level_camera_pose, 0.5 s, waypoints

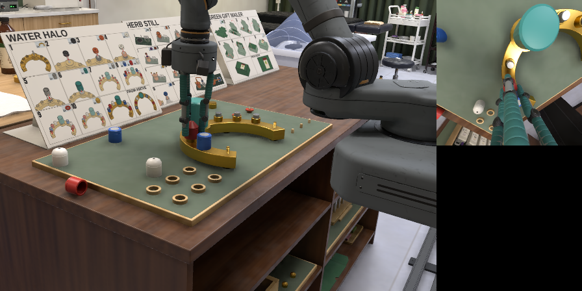R -48 345 1034, -1 100 0, 54 0 84, 31. Base. Camera 426, 1 35 94, 100 -4 0
R488586509499600500554500584031 B500500500

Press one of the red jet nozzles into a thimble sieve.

R488589509500600499554501584025
